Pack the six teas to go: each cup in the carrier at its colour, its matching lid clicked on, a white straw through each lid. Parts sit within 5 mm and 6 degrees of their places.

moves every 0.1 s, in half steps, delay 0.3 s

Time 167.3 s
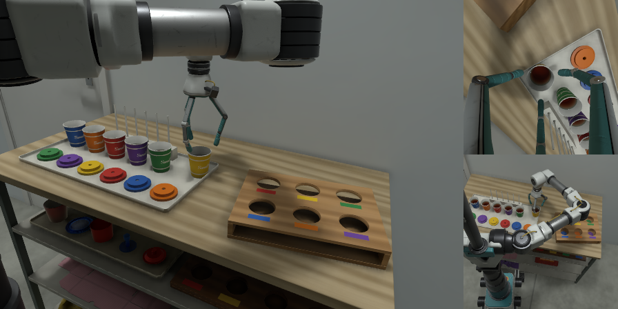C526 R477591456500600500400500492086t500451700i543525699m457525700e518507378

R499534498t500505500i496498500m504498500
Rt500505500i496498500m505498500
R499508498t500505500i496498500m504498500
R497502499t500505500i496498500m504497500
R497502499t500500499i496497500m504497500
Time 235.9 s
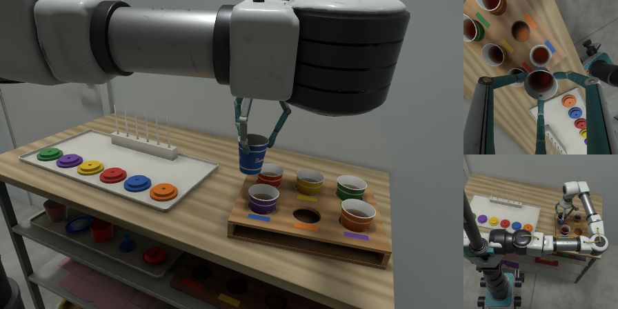C526 R510571411500600500400500492061t500464699i532519699m468518699e520507322

R431598532
R455594518
R475578509
R488554502
R493532499
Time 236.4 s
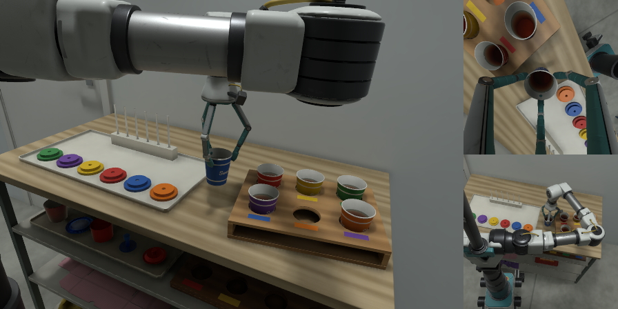C526 R492587421500600500400500492060t500464699i532519699m468518699e522510337

hold
R497504499
hold
hold
hold
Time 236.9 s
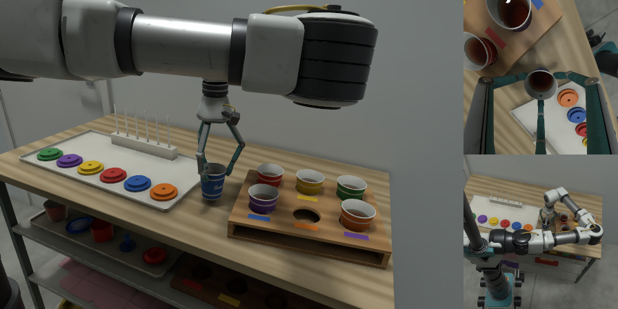C526 R490597422500600500400500492060t500464699i532519699m468518699e523512340

R497510499
R497520499
R497526499
R496520497
R496512497
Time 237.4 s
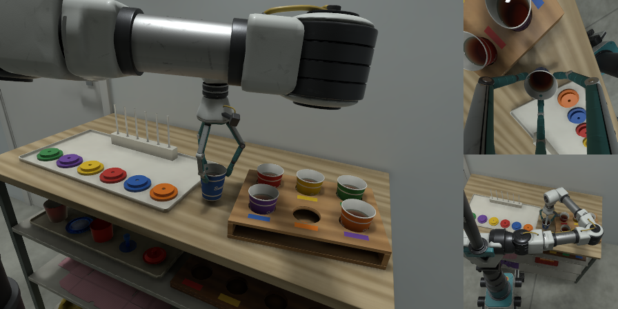C526 R490597422500600500400500492060t500464699i532519699m469518699e523512340

hold
hold
hold
hold
hold
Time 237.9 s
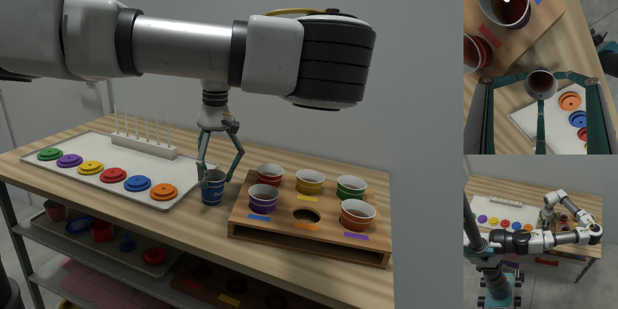C526 R490602422500600500400500492060t500464699i532519699m469518699e523513341

hold
R499498498
hold
hold
Rt500503499i496498499m504498499
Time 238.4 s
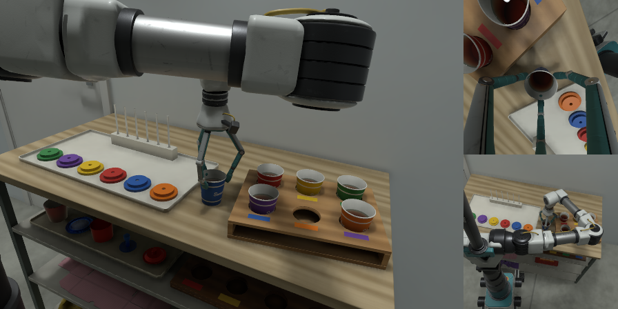C526 R490602422500600500400500492060t500464699i532519699m469518699e523513341

R497496499t500499500i500499500m500499500
Ri501500500m499500500
Rt500498500i502501500m499501500
Rt500498500i502501500m498501500
Rt500497500i502502500m498502500
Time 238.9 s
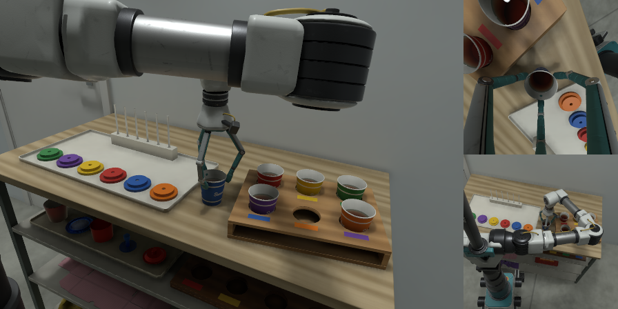C526 R490602422500600500400500492062t500463699i532519699m468519699e523513340

Rt500492500i507504500m493504500
Rt500490500i508505500m492505500
hold
hold
R499476498
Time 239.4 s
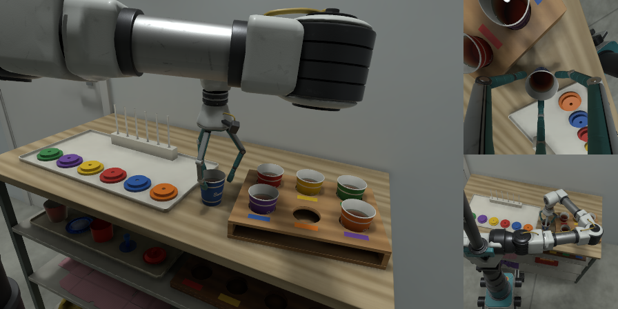C526 R490601422500600500400500492075t500456699i538522699m463522699e523513341

R504454495m499500500
R530436483
R563432469
R598442454
R620456444
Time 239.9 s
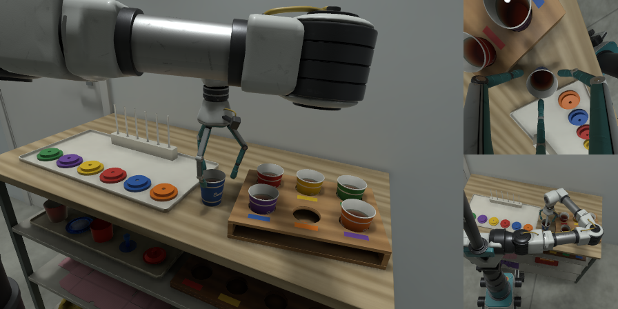C526 R490598421500600500400500492085t500451699i542525699m458525699e523513340

R631468440
R635476438e482492423
R637482437e482498432
R637486437e482502444
R636488435
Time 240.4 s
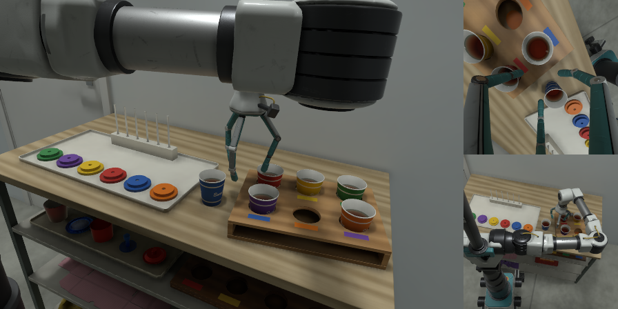C526 R511588413499600500400499492086t500451699i542525699m458525699e520508326

R636492435
R636492435
R637494437
R637496437
R630500438
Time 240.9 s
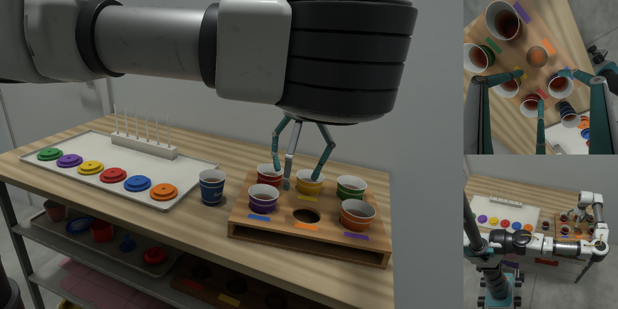C526 R539586400499600500400499492086t500451699i542525699m458525699e517507314

R614506445e507510512
R592510455e505508518
R558512472e506508515
R528514484
R509508495
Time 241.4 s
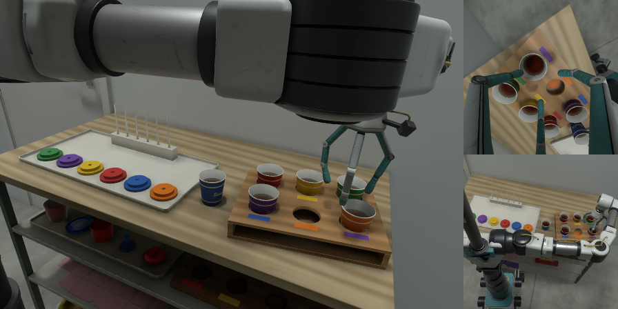C526 R566587389499600500400499492086t500451699i542525699m458525699e517507314

hold
hold
hold
hold
hold
hold
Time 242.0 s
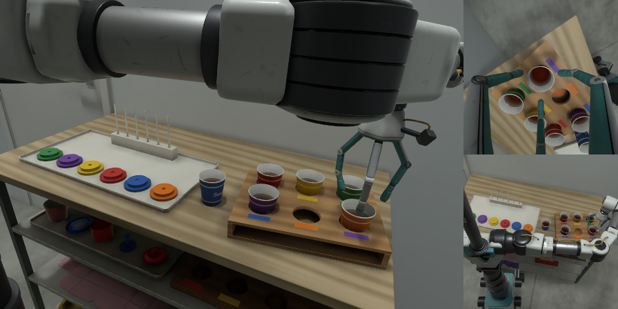C526 R572589387500600500400500492086t500451699i542525699m458525699e517508315

hold
R495496498
hold
hold
R497496499
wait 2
R497516499t500505500i496497500m504497500
R497534499
R497548499t500505500m504497500
R497546499t500505500i496498500m504498500
R497534499t500505500i496498500m504498500
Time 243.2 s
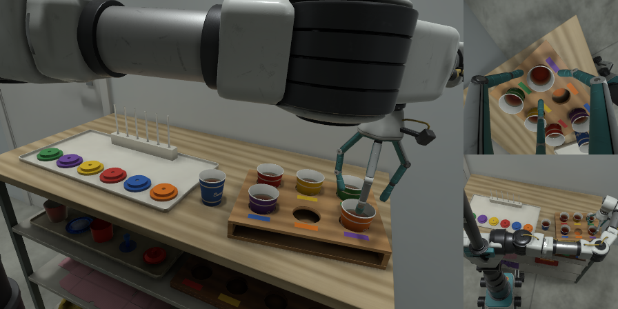C526 R572590387500600500400500492084t500452699i542525699m458524699e517508315

R496518497t500505500i496498500m504498500
Rt500505500i496498500m504498500
R496502497t500505500i496498500m504498500
R496502497t500505500i496498500m504498500
R495498498t500501500i499499500m501499500
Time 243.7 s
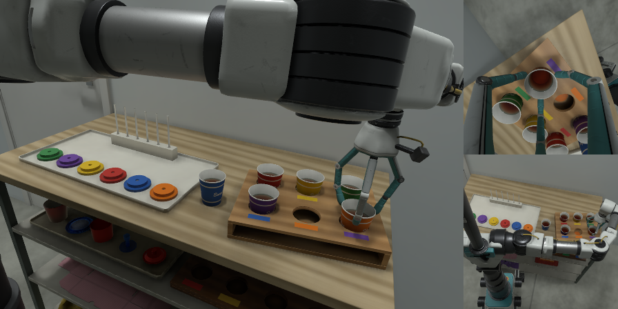C526 R572598387500600500400500492070t500460699i536521699m464521699e518508316

R495482498t500505499i494496499m507496499
R496460500t500507498i491495498m510495498
R493426499m510494498
R485400502t500507499i491495498
R450402510
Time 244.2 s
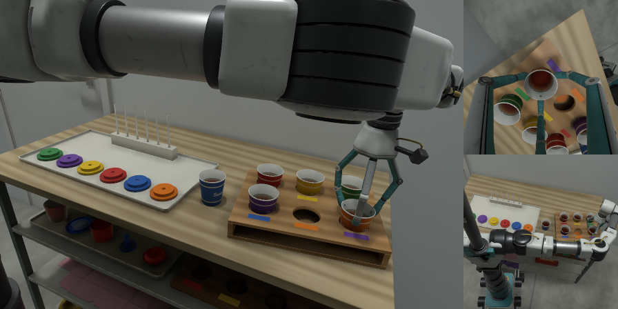C526 R572598387500600500400500492063t500463699i533519699m466519699e518508316

R413420521e492500477
R385452528
R377478530
R393504526
R419520518
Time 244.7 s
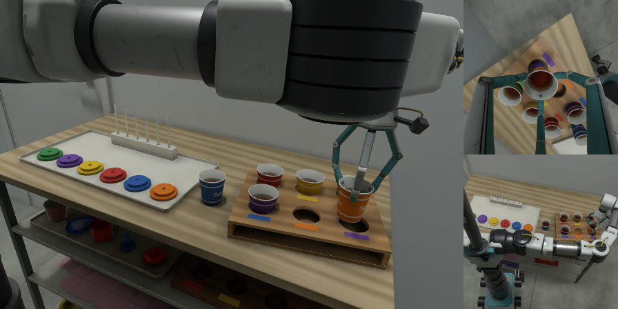C526 R568584388500600500400500492061t500464699i532519699m467519699e516506312

R451522511
R475518505
R489510501
hold
hold
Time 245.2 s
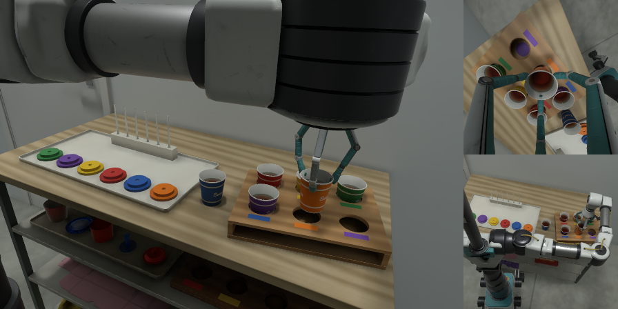C526 R547583393500600500400500492061t500464699i532519699m468519699e515506309

hold
hold
R497508499
R497524499
R497544499
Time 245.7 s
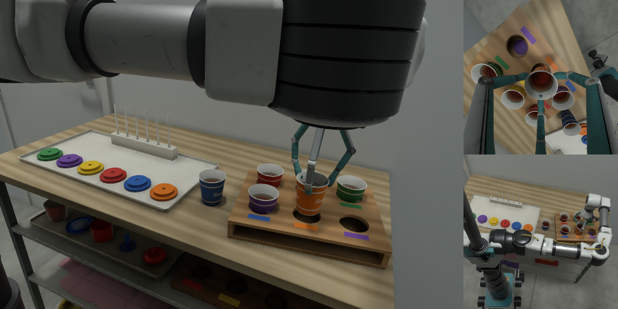C526 R546585393500600500400500492061t500464699i532519699m468519699e515506309

R497556499
R497558499
R497550499e504510507
R496536497
R497520499i493494499
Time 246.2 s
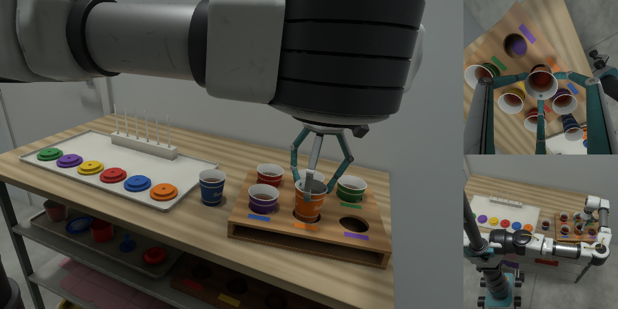C526 R546591393500600500400500492060t500464699i532519699m468519699e515506310

R496510497
hold
hold
hold
R499498498t500503500i496498500m504498500
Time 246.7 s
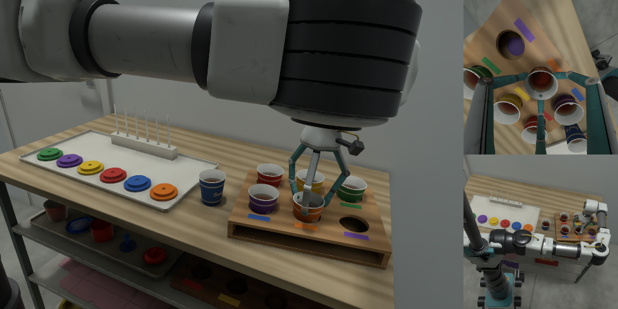C526 R546599394500600500400500492060t500464699i532518699m468518699e516507311

Rt500499500i500501500m500500501
Ri501501500m499500500
R497498499t500498500i501501500m499501500
Rt500498500i502501500m498501499
Rt500497500i502501500m498501500
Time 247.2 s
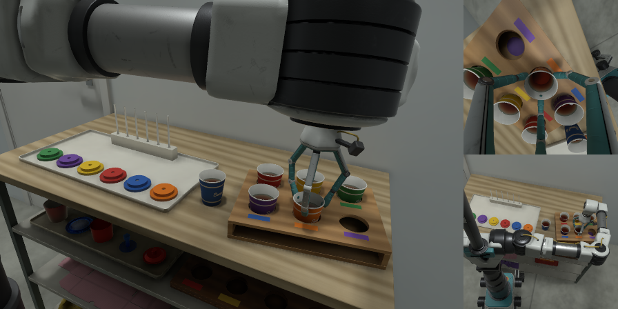C526 R546599393500600500400500492061t500464699i532519699m468519699e516507311

Rt500491500i507504500m493504500
Rt500490500i508505500m492505500
Rm493504500
hold
R496492497
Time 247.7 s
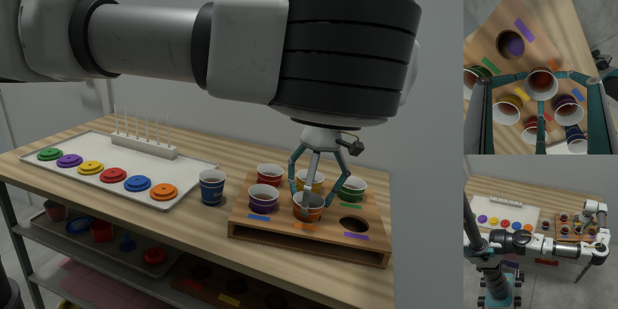C526 R546599393500600500400500492070t500459699i536521699m464521699e516507311

R496478497
R495460498
R481436504
R463424507
R431432516
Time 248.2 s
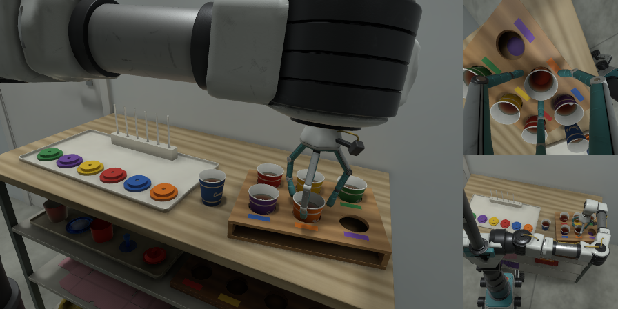C526 R546599393500600500400500492085t500451699i542525699m458525699e516507311

R404450522
R388472526
R388492526e504506507
R409508522
R434518514
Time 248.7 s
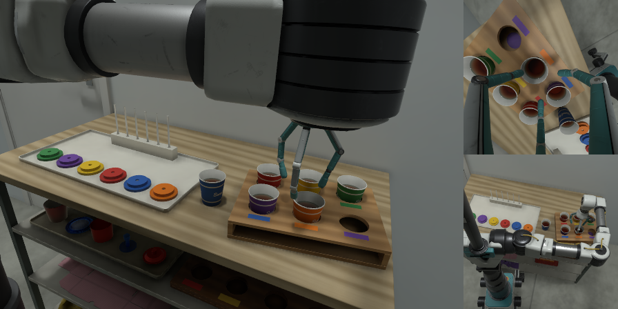C526 R537586396500600500400500492085t500451699i542525699m458525699e515506309

R461520508
R480516502
hold
hold
hold
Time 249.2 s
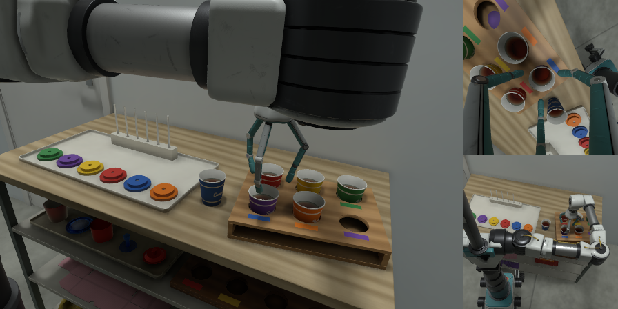C526 R521588399500600500400500492085t500451699i542525699m458525699e516507311

hold
hold
R497516499t500504500i497498500m503498500
R497536499t500505500i496497500m504497500
R497550499m504497500
R497548499t500505500i496497500m504497500
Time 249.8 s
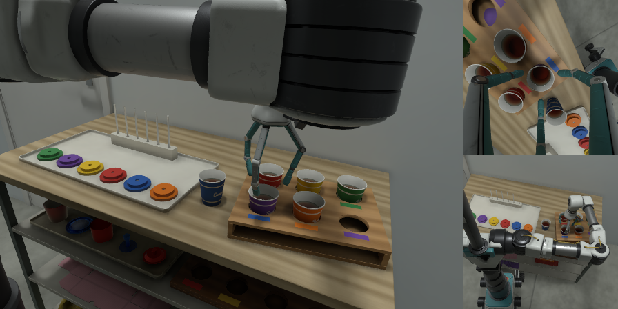C526 R520589400500600500400500492085t500451699i542525699m458525699e516507311

R497534499t500505500i496498500m504498500
R496520497i496498500m504498500
R497508499t500504500i496498500m504498500
Rt500504500i496498500m504498500
R497502499t500504500i496498500m504498500
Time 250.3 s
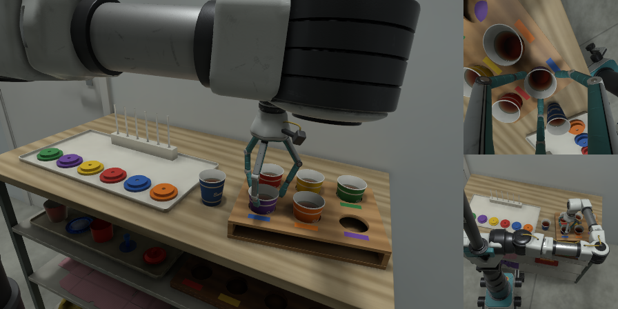C526 R520598400500600500400500492070t500460699i536521699m464521699e516507312

R497498499t500499500i500500501m501500500
R496484497t500504499i495497499m505497499
R496464497t500507499i491495498m509495498
R497432499
R499406498
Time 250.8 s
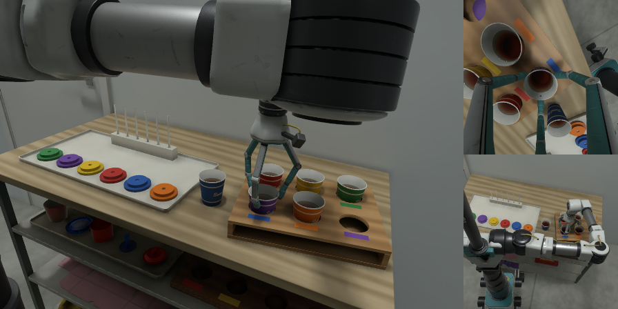C526 R520599400500600500400500492064t500462699i533519699m467519699e516507312

R509384495i492495499m509495499e494500485
R523376492e495502487
R553390484e496506489
R583414476
R607446470
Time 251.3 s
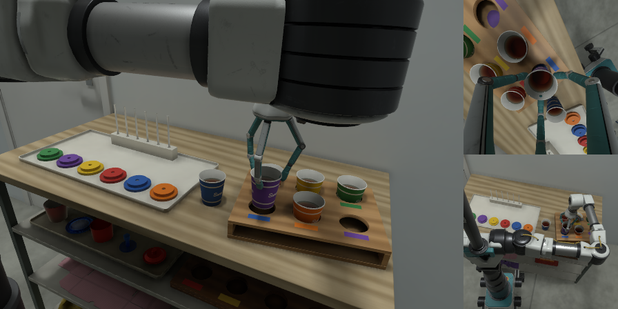C526 R521584399500600500400500492062t500463699i532519699m468519699e516506311

R620474465
R628490462
R631498463
R631504463
R626512463e511508524
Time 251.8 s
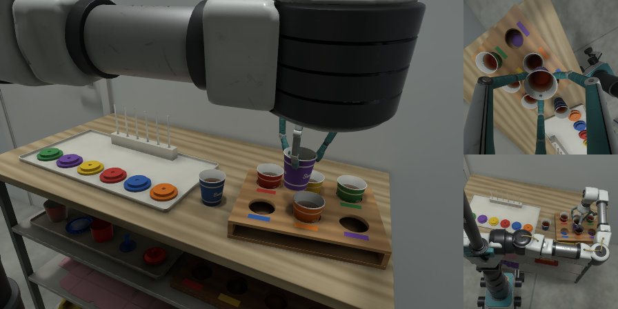C526 R540571395499600500400499492061t500463699i532519699m468519699e515507309

R610534468
R588554473i492495498m507495498
R556564482
R531560490
R512544493
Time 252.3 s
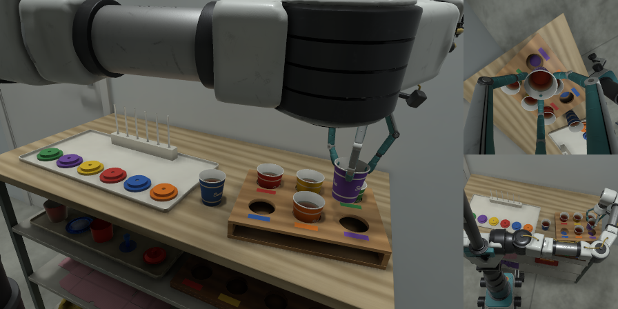C526 R563573389499600500400499492061t500463699i532518699m469519699e516507313

R503526496
R497510499
hold
hold
hold
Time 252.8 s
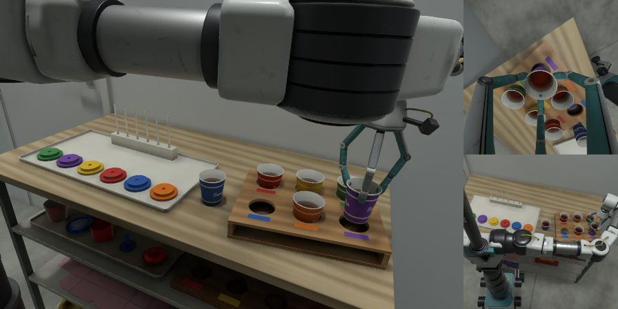C526 R571585387500600500400500492061t500463699i531518699m468518699e517507315

hold
R497510499
R497524499
R497544499t500507499i493494499m507495499
R497554499
